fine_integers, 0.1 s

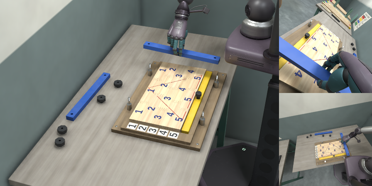R 356 125 140, 0 -1 -100, -16 99 -1, 28, tips 17 24 125, 22 68 127, 3 67 126, -10 40 66, -21 39 59. Base. Camera -345 1691 1148, 41 -70 -59, -87 -49 -2
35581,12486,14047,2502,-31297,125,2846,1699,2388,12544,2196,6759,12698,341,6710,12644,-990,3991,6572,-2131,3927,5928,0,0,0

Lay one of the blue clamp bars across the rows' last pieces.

32834,16045,13197,2689,-31230,18,1352,1822,4794,11872,2138,5662,12431,382,5776,12300,-999,4007,6580,-2106,3958,5952,3,-4,0
